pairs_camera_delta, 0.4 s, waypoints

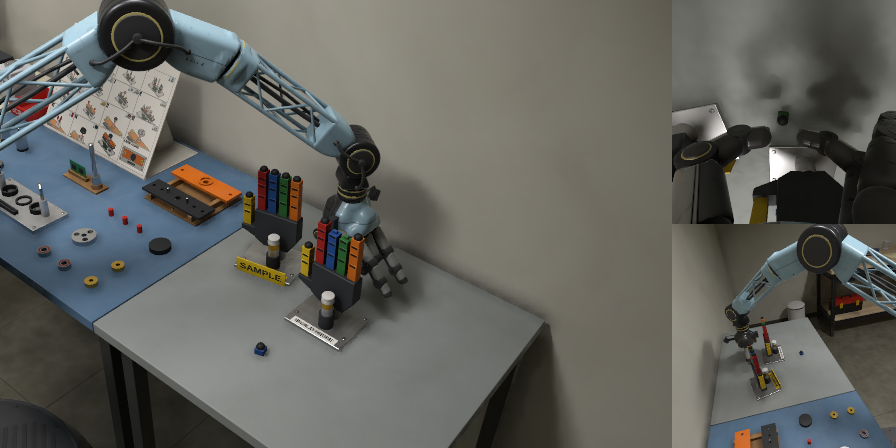R 22 88 1547, -6 82 57, 79 39 -48, 30, tips 0 -27 157, 30 122 159, 0 25 160, -30 125 157. Base. Camera 1022, 7 -81 -58

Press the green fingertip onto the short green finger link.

position x=-3 y=+16 z=+12 rotation rx=+0.1 ry=-0.4 rz=-0.4 grip=-1 thumb thumb_x=+0 thumb_y=+1 thumb_z=+0 index index_x=+0 index_y=+4 index_z=-3 middle middle_x=+0 middle_y=+0 middle_z=+0 ring ring_x=+0 ring_y=+0 ring_z=+0 | base forward=+0 left=+0 turn_left=+0.0
